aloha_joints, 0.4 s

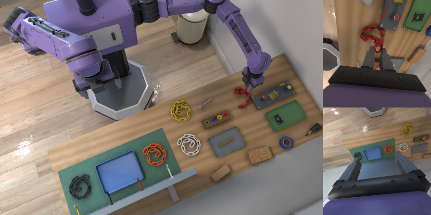R joints 157 -7 38 45 50 -147 93, 454 -30 1291, 0 0 -100, 0 100 0, 94. L joints 117 82 60 77 -62 -90 -62, 509 603 893, 20 6 -98, 97 11 21, 20. Torso joints 677. Camera 770 39 1994, -27 11 -96, 34 94 1
[2.042, 1.425, 1.044, 1.352, -1.075, -1.573, -1.080, 0.21, 2.740, -0.122, 0.658, 0.784, 0.875, -2.569, 1.628, 1.00, 0.677]

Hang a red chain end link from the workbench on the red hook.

[2.252, 1.533, 1.152, 1.498, -1.167, -1.693, -0.796, 0.00, 2.825, 0.038, 0.610, 0.977, 0.738, -2.469, 1.464, 1.00, 0.677]
